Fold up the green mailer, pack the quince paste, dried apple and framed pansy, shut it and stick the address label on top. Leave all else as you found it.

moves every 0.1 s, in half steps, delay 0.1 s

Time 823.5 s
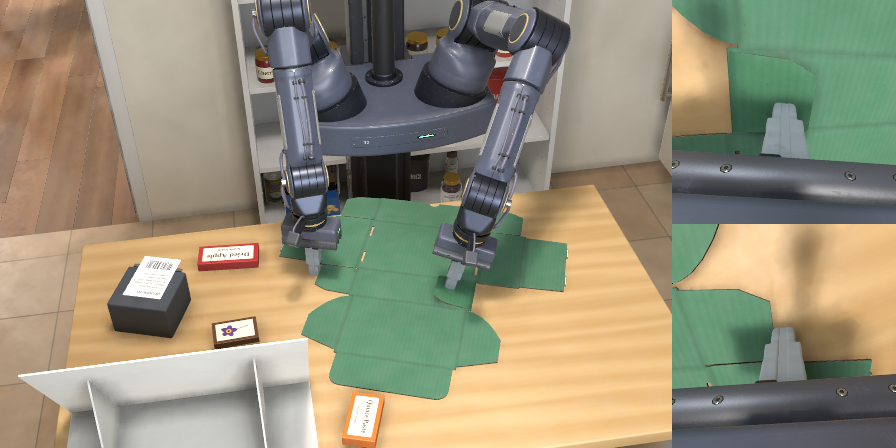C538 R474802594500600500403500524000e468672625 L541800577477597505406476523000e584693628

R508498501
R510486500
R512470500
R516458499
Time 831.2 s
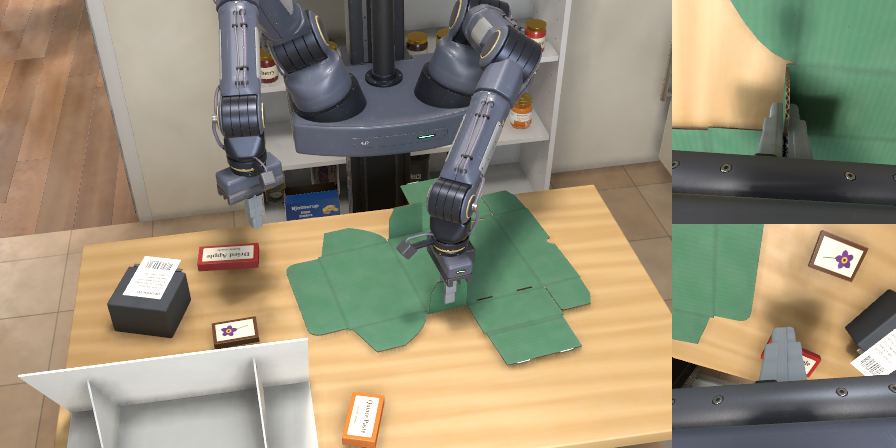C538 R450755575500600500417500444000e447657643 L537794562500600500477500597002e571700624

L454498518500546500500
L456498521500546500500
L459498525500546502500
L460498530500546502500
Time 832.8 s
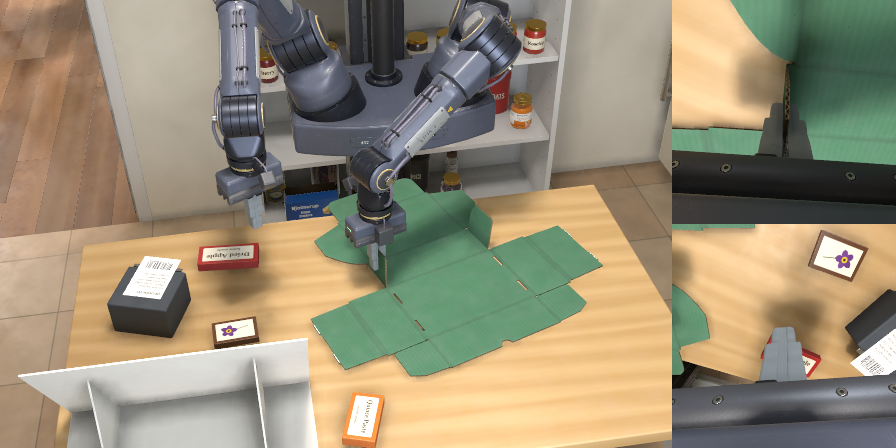C538 R450755575500600500417500444000e447657643 L505794589500600500591500541002e561695626

L485500530500532500500
L490502523500524500500e503510496
L495504517500518500500e503510496
hold
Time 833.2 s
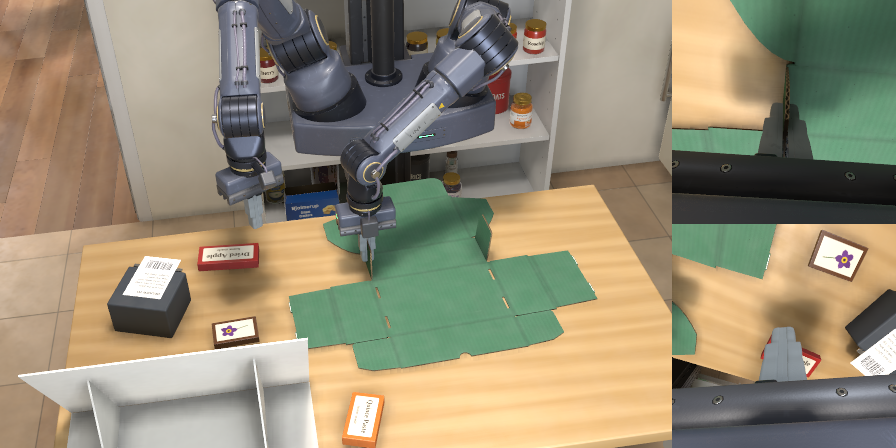C538 R450755575500600500417500444000e447657643 L501795595500600500599500517002e560695626

L501498504500504500500
hold
hold
hold
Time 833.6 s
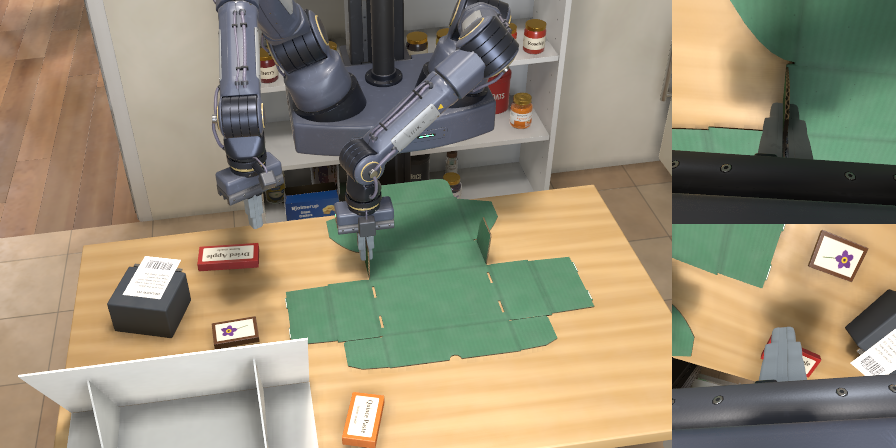C538 R450755575500600500417500444000e447657643 L500795596500600500599500513002e560695626

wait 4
L504500501500500500528
hold
L502498502
hold
hold
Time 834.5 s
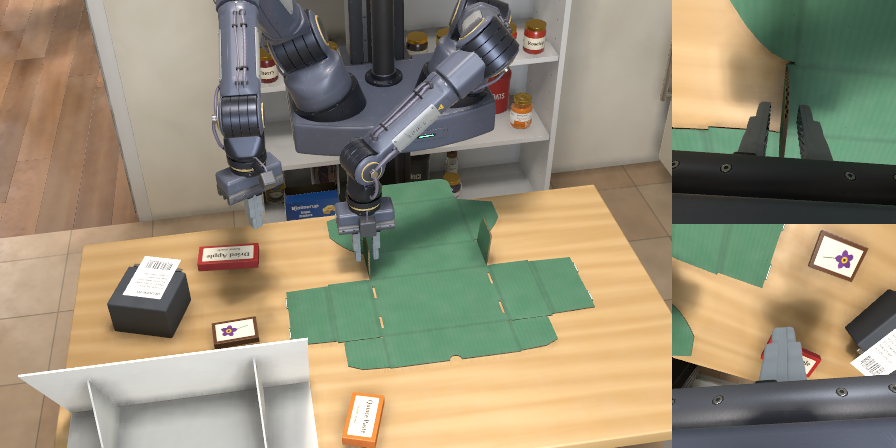C538 R450755575500600500417500444000e447657643 L501795596501600500599499513030e560695626

hold
R509506494498502500500 L502484500
R522520480498508500500 L502460498
R540536460496516499500 L509434495500498502500
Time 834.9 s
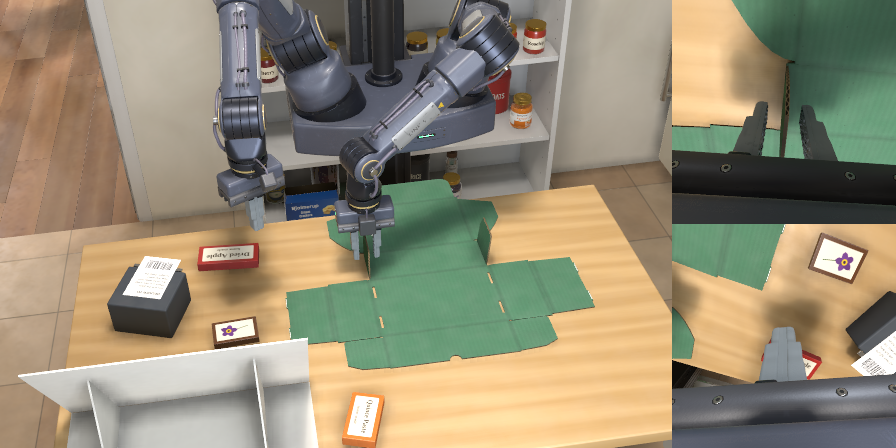C538 R451756573500600500416500446000e448657642 L501793596501600500599499513030e560695626

R555552443494520499500 L519416493500492502500
R565564430494524499500 L542424483500468502496
R570570425494528497500 L566460471499432504500
R571572421492530497500 L586494460501408504492
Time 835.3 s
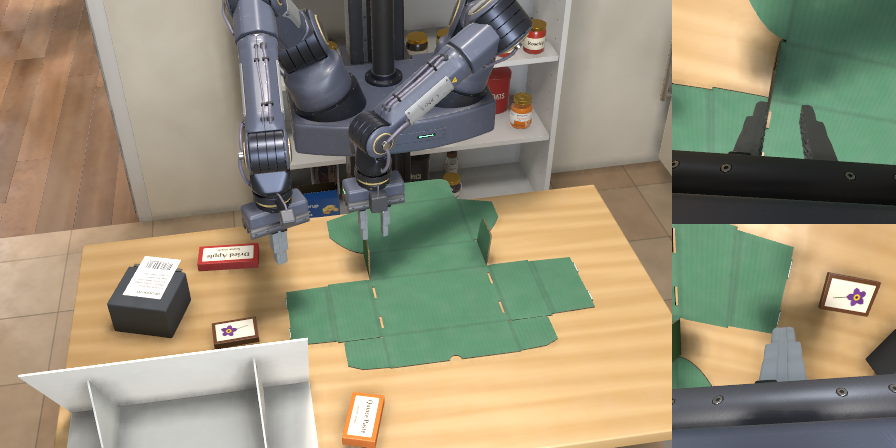C538 R463768560501600497409500460000e454666631 L507778592499600499596501529030e566685630

R573572420492530499500 L597508454501398504500
R572570423492528499500 L602512451499396506489
R565568430492526497500 L604514451499396506500
R548564450494520499500 L602514453499400504500
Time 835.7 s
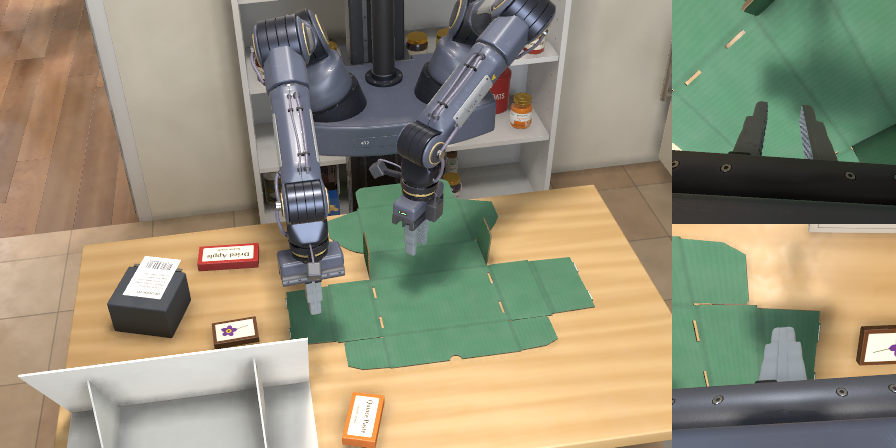C538 R478784543501600492402500480000e466684617 L527780582496600498549504587030e576682632

R528566470496512499500 L602514451499398504500e536508502
R510550488 L602514453499400504500
R502522498 L604514451499400504492
R500502502 L604512451497398504490
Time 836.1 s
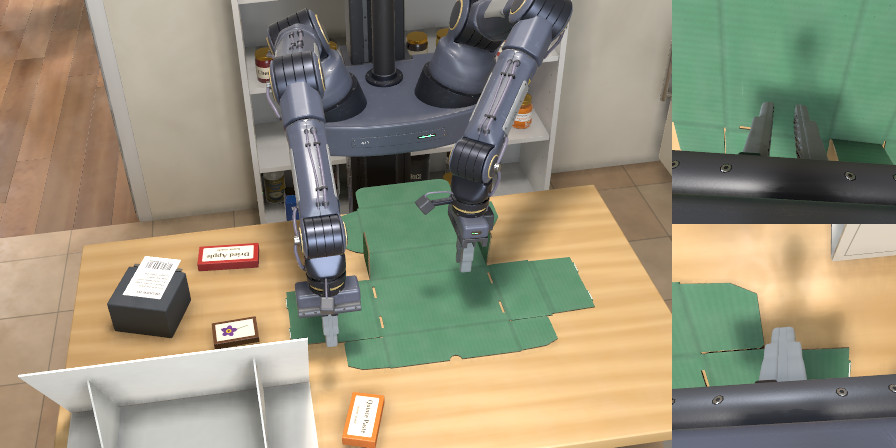C538 R483796537501600490401500487000e472699612 L549783571496600494476505597012e584682633

R500498502 L599512455497400506500
L602514451499398506500
L602514451499400506500
L602514453499400504492
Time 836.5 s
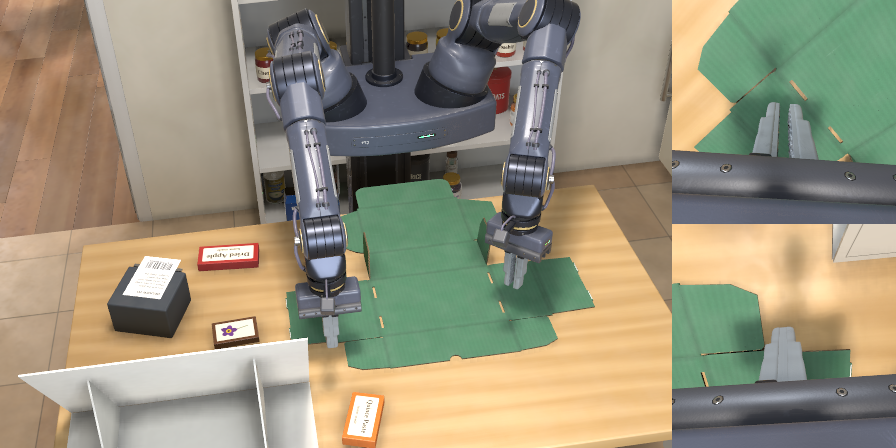C538 R484796537501599490401500487000e472700612 L571786560497600491416503554008e588686632

L599514455499400504500
L579528465499418504500
L548546480498452502500
L521544494498480500500
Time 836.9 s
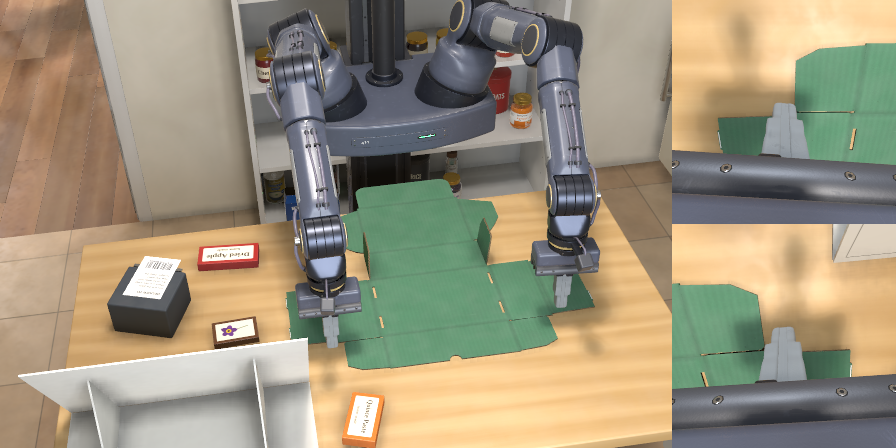C538 R484796537501599490401500487000e472700612 L590792552500600490400500492000e590696628

L506522499
hold
hold
hold
hold
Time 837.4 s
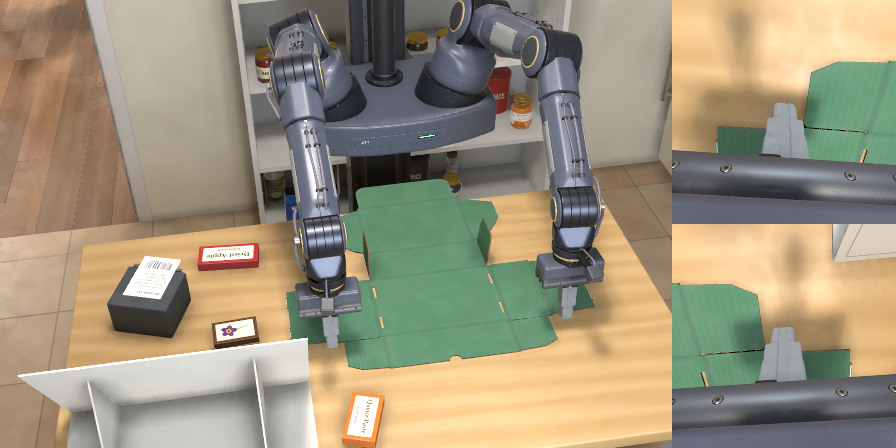C538 R483796537501599490401500487000e472700612 L592796551501599489401500487000e590701627

hold
R497498504 L497498504
hold
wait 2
R504514501 L498516502
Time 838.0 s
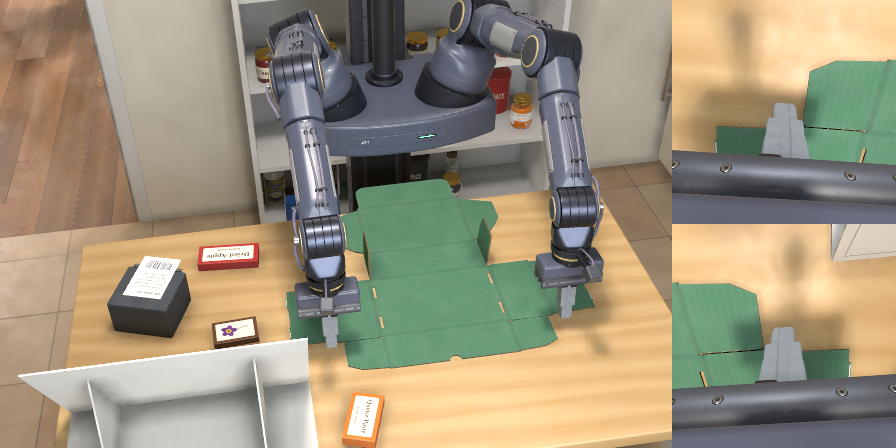C538 R483796537501599490401500487000e472699612 L591796551501599489401500487000e590701627

R508530499 L494532501
R512530500 L489530502
R514514502 L486514501
R513504504 L480504500
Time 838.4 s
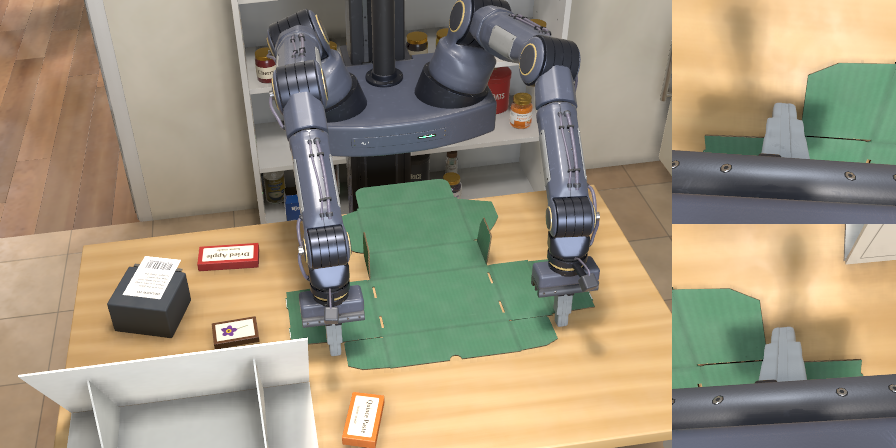C538 R485801537501600490401500487000e473704611 L590802551501599490401500487000e589705626

R509500506 L478498500
R506498503 L480486500
L488472500
L486462500
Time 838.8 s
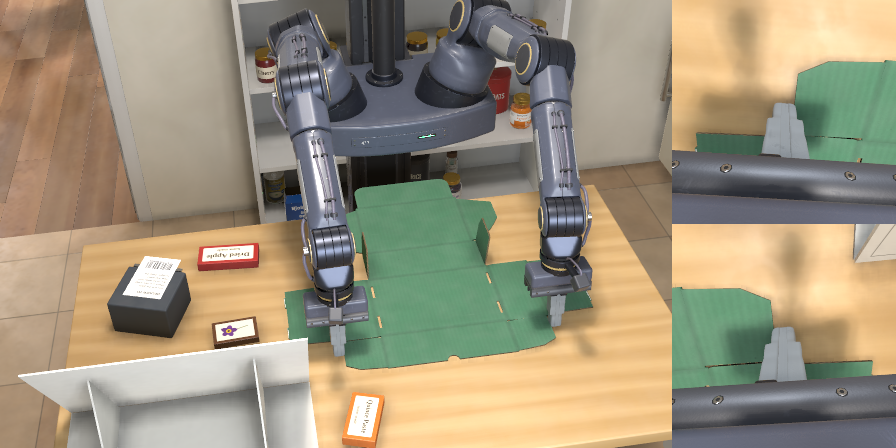C538 R486802537501599490401499487000e474704611 L587800550502599490401501487000e587704626

L484458501
L478456500
L470456499
L462458497
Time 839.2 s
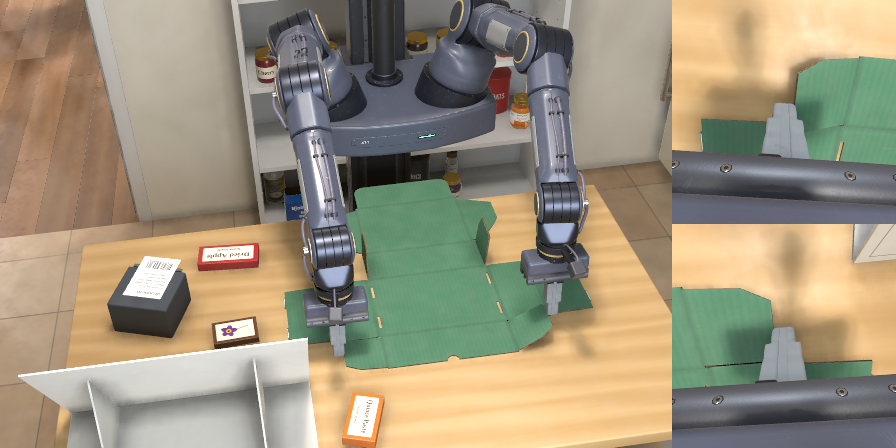C538 R486802537500599490401499487000e474704611 L584792550502599489401501487000e586699627

L454462496
L446474495
L438488495499500504500
L436506495498500510500
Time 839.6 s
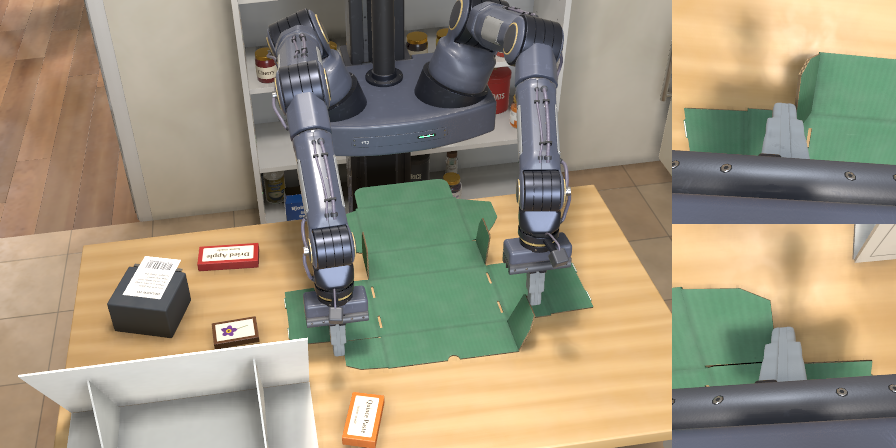C538 R487802537501599490401499487000e474704611 L574785549502599490401500487000e581695627

L440518493497502518500
L444528494498502524500
L450534495497502528500
L456542496496502524500
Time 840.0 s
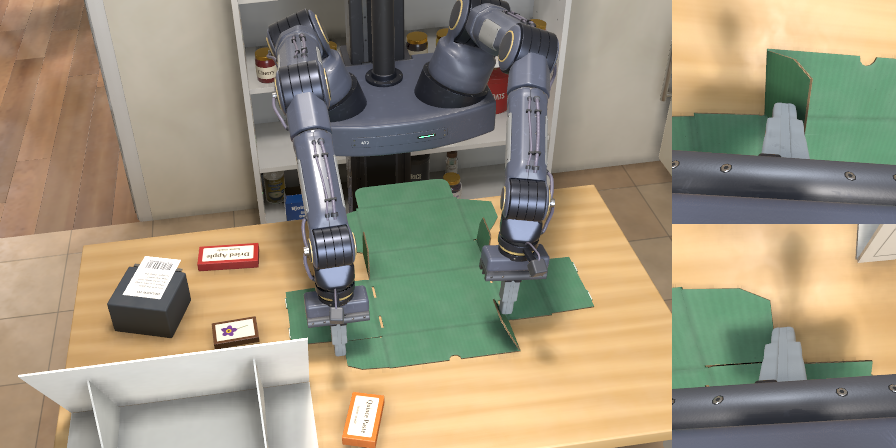C538 R487802537501599490401500487000e474704611 L561790547488599488402486488000e579699625

L468544498497502516500
L478540500498502510500
L487534502
L495526503
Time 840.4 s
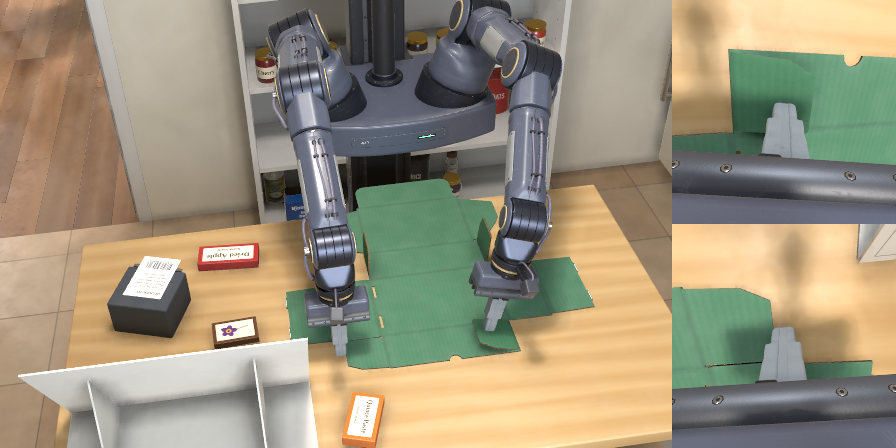C538 R487802537501599490401500487000e474704611 L555799546477596487403476490000e580707624

L497524504
R504500503 L497526504
R506498501
R508486501
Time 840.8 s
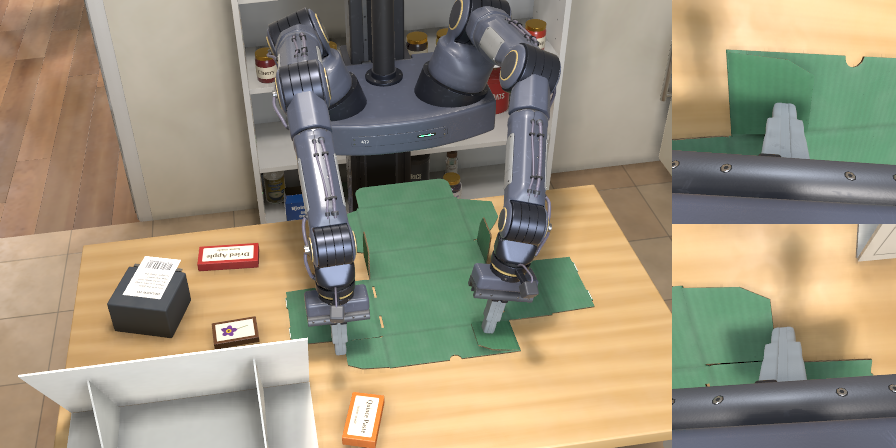C538 R487801537501599490401500487000e475704611 L555799546477596486404475490000e580709623

R510472502
R514462502
R518458503
R526456505
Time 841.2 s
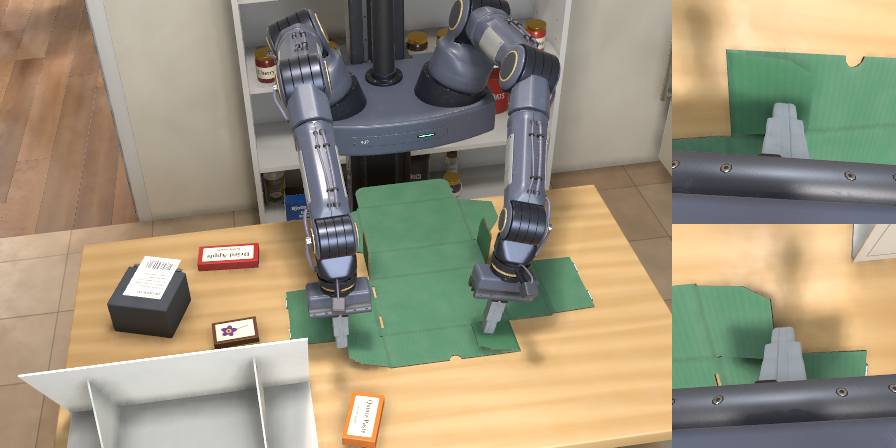C538 R488796538501599490401499487000e475701611 L555799546477596487404476490000e580709623

R532456506
R539458507
R545464508
R557476508
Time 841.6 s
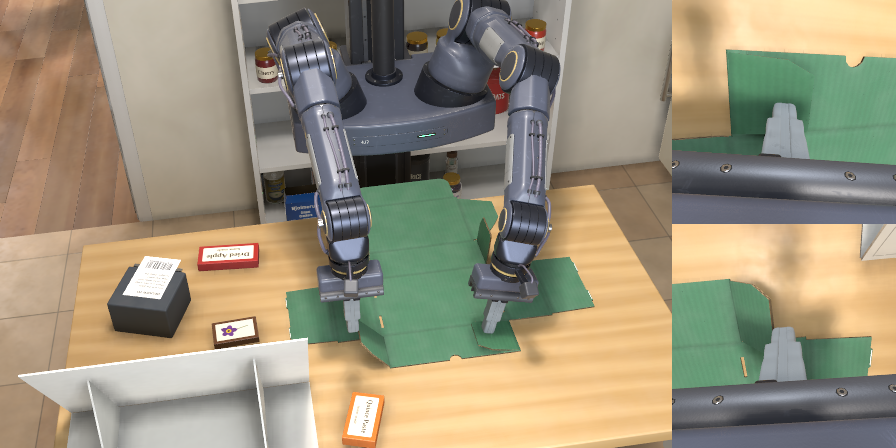C538 R495787538501599490401499487000e478696613 L555799546477596487404475490000e580709623

R563490509500500498500
R565508510500498490500
R559520509502498480500
R554530507503498474500
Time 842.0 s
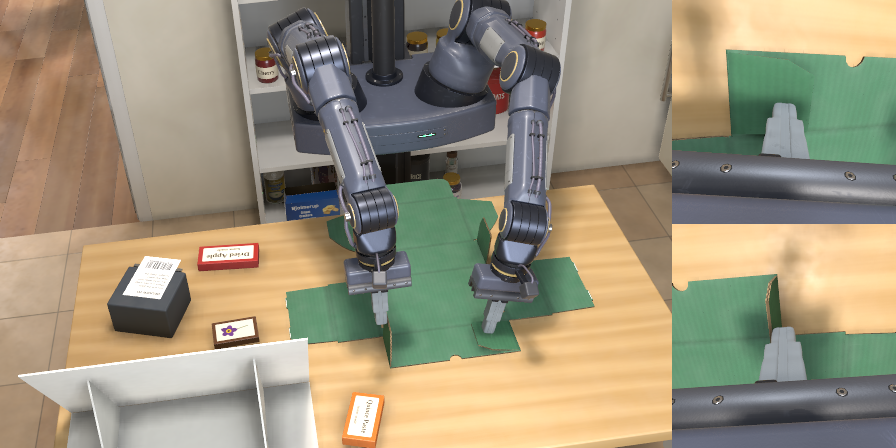C538 R508786540506599490401504486000e483695614 L555799546477596487404475490000e580709623

R552536507505496474500
R544542506504496478500
R534546504501498482500
R522540504
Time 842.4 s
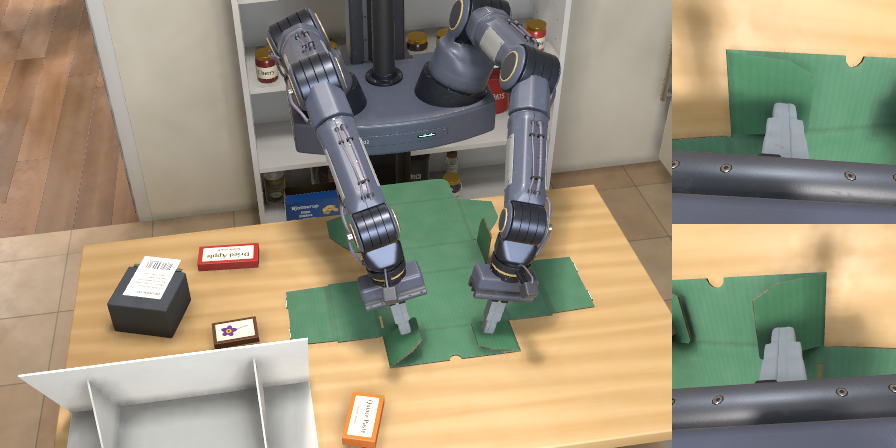C538 R518794541523597493404521485000e481702612 L555799546477596487404475490000e580709623

R512534502
R506524501
R500510500 L499520504
R492486501 L505492505
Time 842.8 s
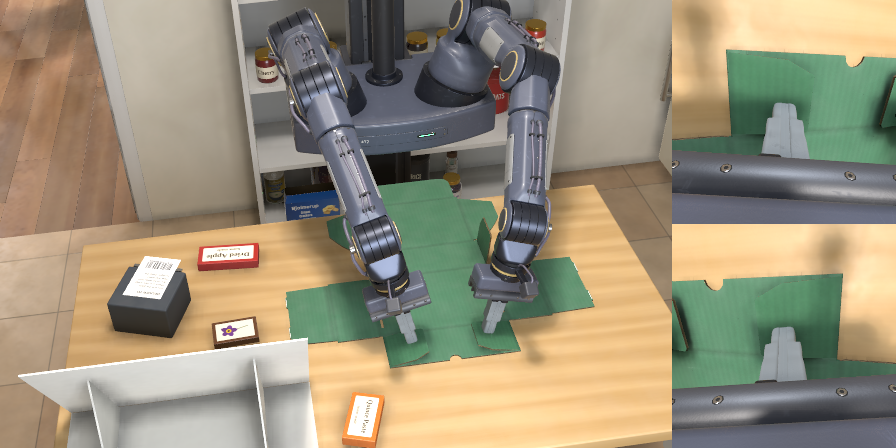C538 R520799542525597493404524485000e481707611 L555799546477596487404475490000e580709623

R482458499500500502500 L515462505501500496500e515470509
R464436498498502514500 L535438508501498484500
R449432499495504528500 L552430513503496472500
R432422496496504532500 L569420514504496468500
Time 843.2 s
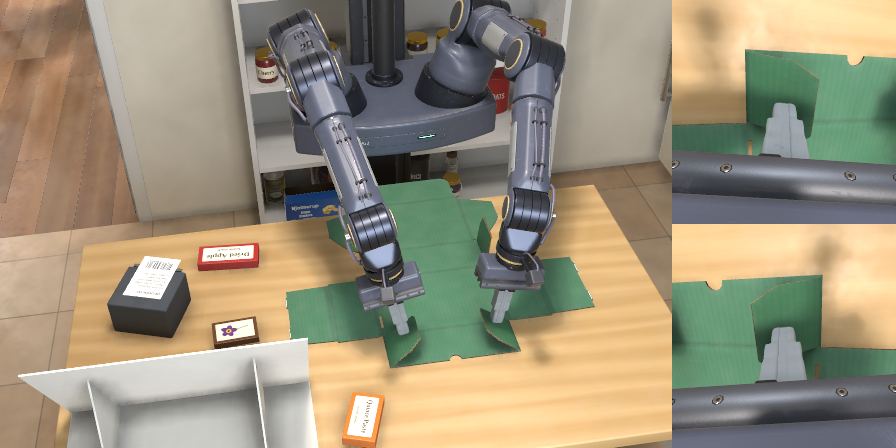C538 R515791541518598492403517485000e480700612 L560791547484598488402483489000e582703625

R426418493497502528500 L571416511503498472500
R448440495497502520500 L550440507501498482500
R480478500 L517478505501498492500
hold
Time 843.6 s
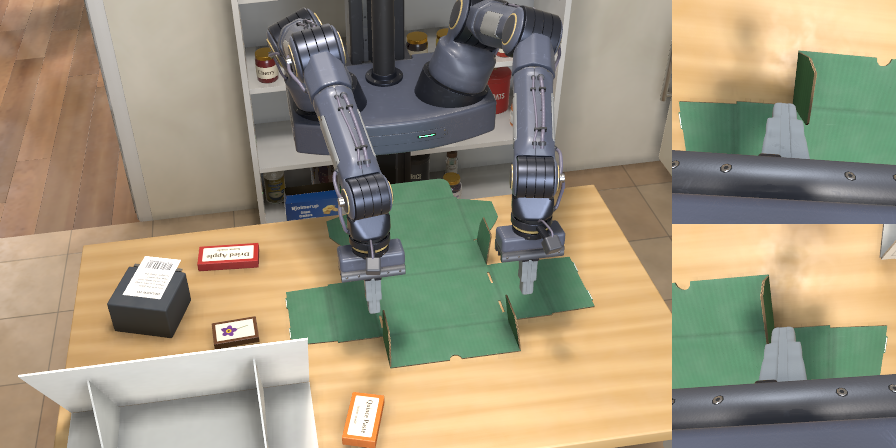C538 R503777540501599489401500487000e482689616 L572778548501599489401499487000e580691628

hold
hold
hold
R522498522502472500517 L502484502501530496517
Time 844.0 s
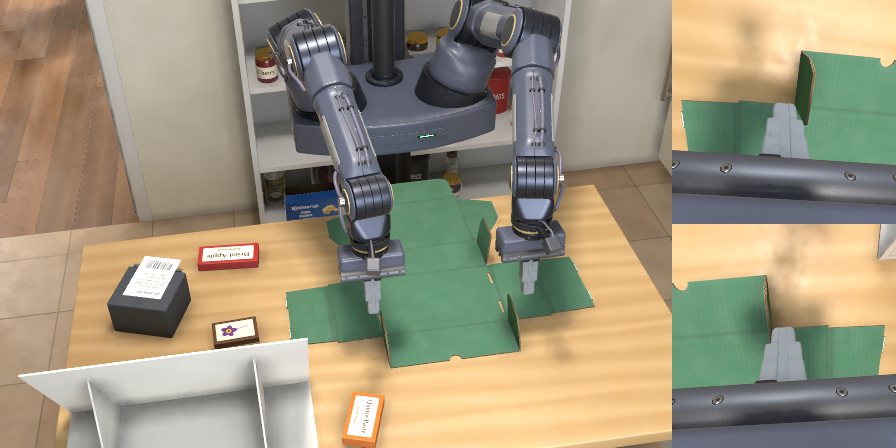C538 R503778539501599489401500487000e482689616 L572778548501599490401500487000e580691628

R545500543504444503535 L502472500499558494533
R554498552503434505500 L504470499499568492500
R551500554503434505540 L504478501499570492540
R552504552503432505533 L504484499499570492539
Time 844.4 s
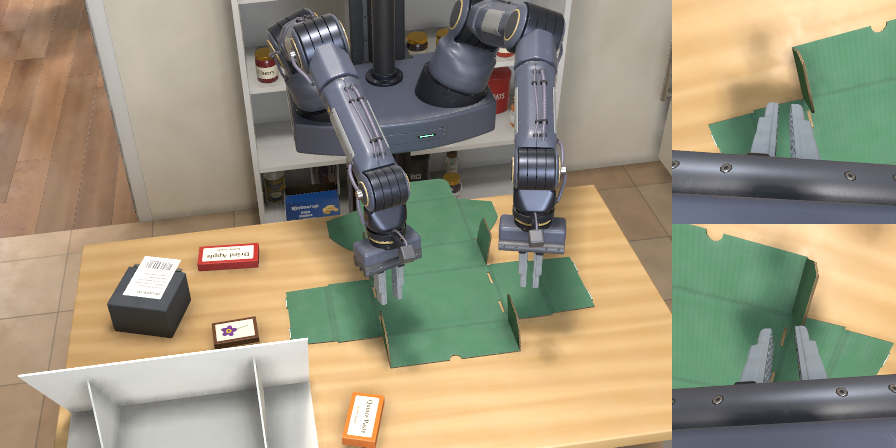C538 R512778548503600492413498450028e483686618 L573773548502599489404505527018e581690629

R552510552503432505536 L504492499499568492540
R550514550504434503500 L502502498500568490527
R548518549504434503525 L502510500500570490529
R547526547503434505500 L502518500499570492500
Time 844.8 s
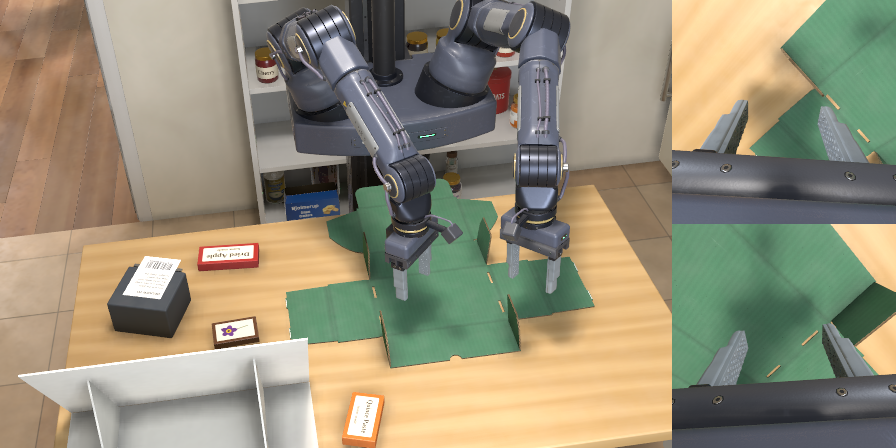C538 R523780558503600496448498414078e486683620 L574772547502599488430511571073e583690629

R549530547503432505521 L504526499499570492519
R545534545504432503500 L502530498499570492500
R539538542502436502507 L502530500499564492500
R529550532502454502500 L500516502499540494500
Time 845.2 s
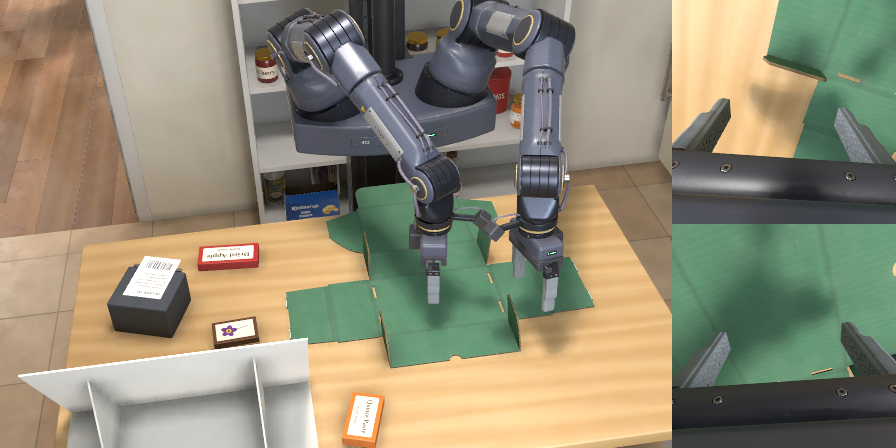C538 R533787567501600499496499400110e489686620 L574778546502599487475513596099e586694628

R520556522500474502500 L498504502
R508554512500492500500
R501546506
R498534502
